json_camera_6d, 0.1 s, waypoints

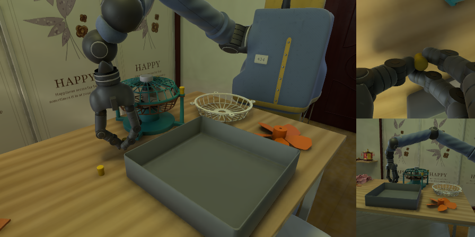R -158 66 636, 8 87 48, 94 -23 27, 0, tips 0 -10 175, 15 18 179, -15 1 174. Base. Camera 384, -1 -90 -43
{"arm": {"position": [-0.158, 0.066, 0.636], "rotation": [-0.343, -0.429, 0.836, 0.936, -0.230, 0.266], "gripper": 0.000, "thumb": [0.000, -0.010, 0.175], "index": [0.015, 0.018, 0.179], "middle": [-0.015, 0.001, 0.174]}, "base": [0.000, 0.000, 0.000]}

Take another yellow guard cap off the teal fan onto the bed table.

{"arm": {"position": [-0.158, 0.092, 0.644], "rotation": [-0.356, -0.420, 0.835, 0.931, -0.233, 0.280], "gripper": 0.000, "thumb": [0.000, 0.000, 0.170], "index": [0.015, 0.003, 0.173], "middle": [-0.015, -0.001, 0.173]}, "base": [0.000, 0.000, -0.001]}
